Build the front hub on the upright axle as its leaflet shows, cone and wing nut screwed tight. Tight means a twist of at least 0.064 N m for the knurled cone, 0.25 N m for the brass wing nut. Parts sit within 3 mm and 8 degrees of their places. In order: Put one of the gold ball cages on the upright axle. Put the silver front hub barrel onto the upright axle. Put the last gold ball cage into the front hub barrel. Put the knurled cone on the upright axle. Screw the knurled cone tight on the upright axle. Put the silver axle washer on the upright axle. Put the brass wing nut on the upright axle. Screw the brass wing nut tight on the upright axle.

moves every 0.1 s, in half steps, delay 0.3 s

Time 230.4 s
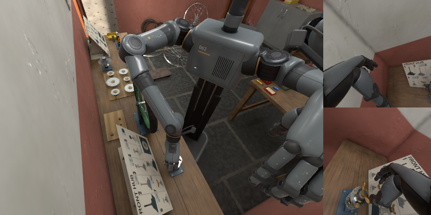C552 R523680310500600500489500401042t517521623i526579625m506579625r487540567e475578384 L552562275499600500556501583096t517513622i529394623m506393625r482393621e640567307

Rt504488501
R509502509t504488501
R518502509t505488501
R527502510
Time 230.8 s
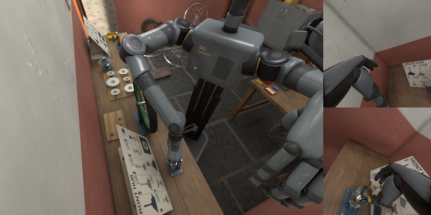C552 R525680311500600500491500400042t514521623i526579625m506579625r487540567e475578384 L552562274499600500556500583096t517513622i529394623m506393625r482393621e640567307

R528502506t506490500
R531500501
R531500496t507494500
R531500496t508496500
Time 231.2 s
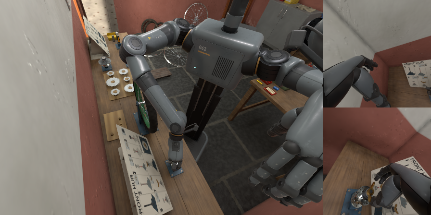C552 R527681312500600500491500400048t514514624i526579625m506579625r487540567e476578383 L552562275499600500556500583096t517513622i529394623m506393625r482393621e640567307

R519500508t510498501
R505502521t512500501 L509498500
R498504521t512503501
R491502513t505506500
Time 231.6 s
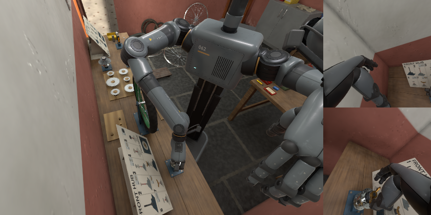C552 R530681310499600500492500400054t512509623i526579625m506579625r487540567e478579381 L551562275500600500557500582096t517513622i529394623m506393625r482393621e640567307

R492502507t496506500 L497500501
Rt494504500
R496502503t495503500
R499500502 L500500500
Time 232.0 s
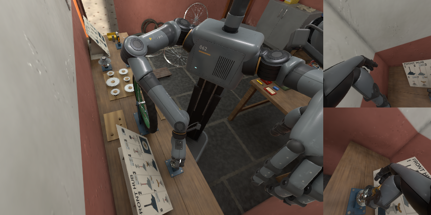C552 R530681314500600500492500400053t524510624i526579625m506579625r487540567e476579383 L553562275499600500556501583096t517513622i529394623m506393625r482393621e641567307

hold
hold
hold
hold
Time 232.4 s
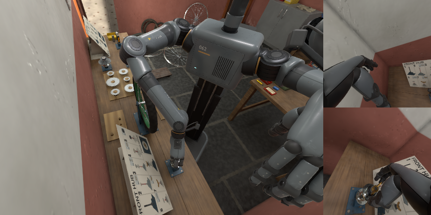C552 R529682314500600500491500400049t518514624i526579625m506579625r487540567e475579383 L552562275499600500556501583096t517513622i529394623m506393625r482393621e640567307

R500502500502462501500t499497500i500503500m500503500
R502502501502428501500t499502500i500497500m500497500
R501496498498448499500t500505500i500495500m500495500
hold
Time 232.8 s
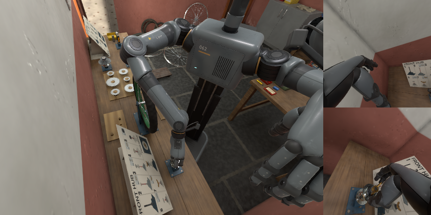C552 R529681314500600500491500400048t517514624i526579625m506579625r487540567e475579383 L552562275499600500556501583096t517513622i529394623m506393625r482393621e640567307

Rt500505500i500496500m500495500
Rt500505499i500497499m500497499
Rt500501500i500498500m500498500
R498500499500498500500t500504499i500497499m500498499
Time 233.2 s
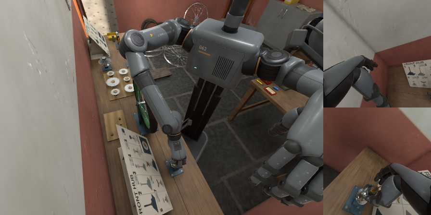C552 R529682314500600500525500403042t517518624i526576625m506576625r487540567e476573383 L552562275499600500556501583096t517513622i529394623m506393625r482393621e640567307

Rt500509498i500495499m500495499r500500498
Rt500504500i500496500m500495500r500501500
Rt500502501m500501501r500500501
Rt500501501i500497501m500502500r500500501
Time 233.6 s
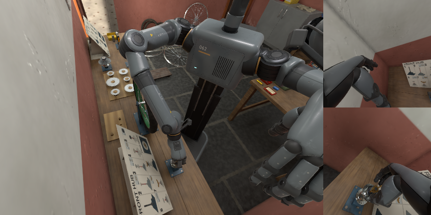C552 R529682314500600500526500403035t517521624i526572625m506573624r487540567e476573383 L552562275499600500556501583096t517513622i529394623m506393625r482393621e640567307

Rt500503500i500496500
Rt500504500i500495500
Rt500504500i500495500
Rt500499500i500495500
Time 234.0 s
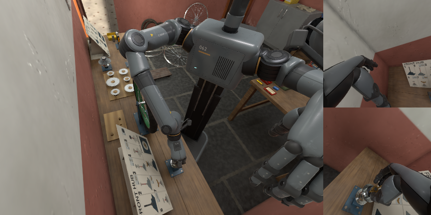C552 R529682314500600500526500403027t517527624i525568625m506572625r487540567e476573383 L552562275499600500556501583096t517513622i529394623m506393625r482393621e640567307

Ri500495500
Ri500495500
hold
Rt500506499i500498499m500497500r500500499
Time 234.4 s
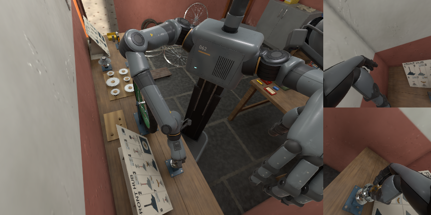C552 R529682314500600500526500403022t517529624i525562625m506573624r487540567e476573383 L552562275499600500556501583096t517513622i529394623m506393625r482393621e640567307

Rt501510498i500496498m500496499r500500497
R501500503500506500500
R501500503500530500500t501510498i500495498m500496499r500500497
R500500500500554500500t501511497i499494498m500495499r500500497
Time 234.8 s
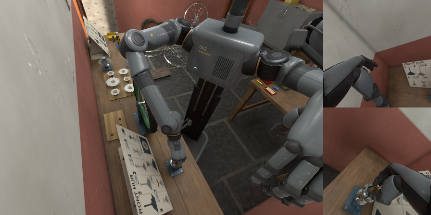C552 R529682314500600500526500403020t517529624i525559625m506571624r487540566e476573383 L552562275499600500556501583096t517513622i529394623m506393625r482393621e640567307

R498498499500568500500t503513497i499493498m500493498r500500497
R500498500500566500500t504515496i499492498m500491497r500500497
R502498501497540501500t506516495i499491497m500491497r500500497
R503498499497514501500t507518494i499489496
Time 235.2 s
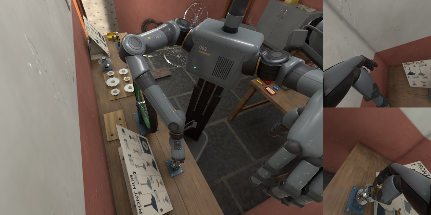C552 R529682314500600501499501400019t514530623i525559624m506572625r487540562e474578384 L552562275499600500556501583096t517513622i529394623m506393625r482393621e640567307

Rt509518494m500498499r500501498
Ri499488495
R504498497500508500500r500501499
R504498497502548501500
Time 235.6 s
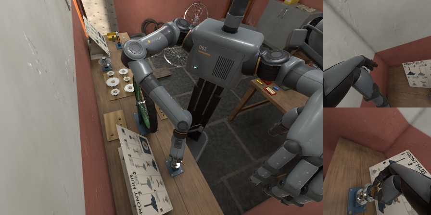C552 R529682315500600500474500403014t512532623i525559625m506565622r487540559e476583383 L552562275499600500556501583096t517513622i529394623m506393625r482393621e640567307

R502498496502580501500t511517495r500501499
R504498497500562500500t511516495i499489496m500498500
hold
hold
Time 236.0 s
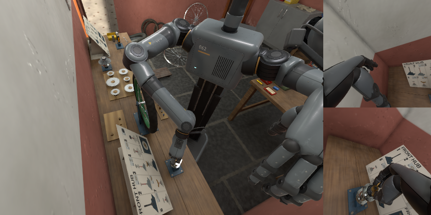C552 R529682315500600500453500412013t512532622i525559625m506565622r487542557e477584382 L552562275499600500556501583096t517513622i529394623m506393625r482393621e640567307

Rt513516495i499488496
R502498496500510500500
R503498495500550500500
R503498495502582501500
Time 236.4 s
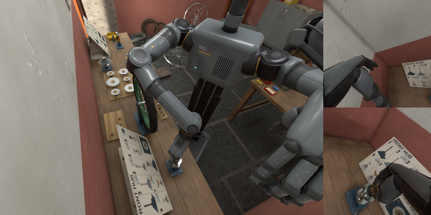C552 R529682315500600500438500421013t512532622i525560625m506563622r486542557e481588379 L552562275499600500556501583096t517513622i529394623m506393625r482393621e640567307

R505498496502562501500t513519494i499486495m500498499
R503498495500526500500
hold
hold
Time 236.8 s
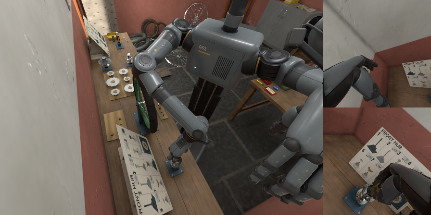C552 R529682315500600500414500449013t512532622i525560625m506563622r486542557e486592376 L552562275499600500556501583096t517513622i529394623m506393625r482393621e640567307

R503498495500548500500
R503498495500588500500t515519494
R503498495502566501500
R501498494502526501500
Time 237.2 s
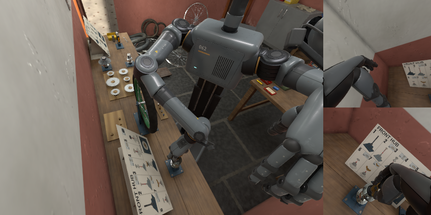C552 R529682315500600500410500457012t512532623i525560625m506561621r486542557e488593375 L552562275499600500556501583096t517513622i529394623m506393625r482393621e640567307

hold
hold
R499500493501550498500
R499500493501588498500
